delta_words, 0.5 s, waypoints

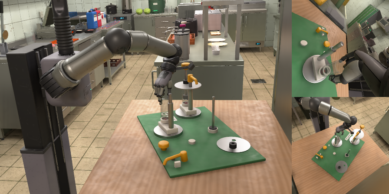R 53 439 1189, 0 100 0, -60 0 -80, 31, tips 13 9 104, 13 69 105, 5 36 62, -8 34 55. Base. Camera 583, -2 34 94, 100 5 0

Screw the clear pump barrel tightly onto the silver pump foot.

R near 1 ccw 66t500500500i500500500m500500500r500500499
